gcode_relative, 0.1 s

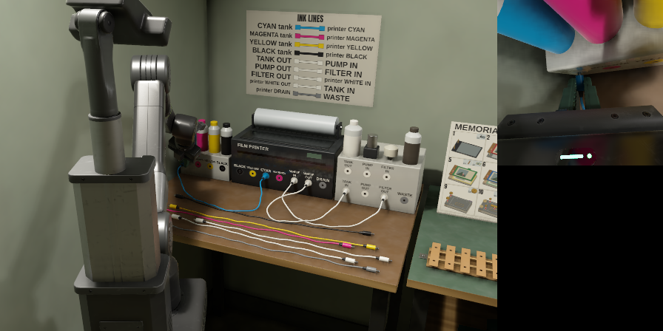R 762 -11 59, 59 12 -80, -38 -83 -41, 11. Camera -968 -224 737, 93 -1 -37, -1 -100 0

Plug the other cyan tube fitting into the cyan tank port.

G91 G1 X1.6 Y-0.5 Z0.3 A0.0 B0.0 C0.0 S0.3
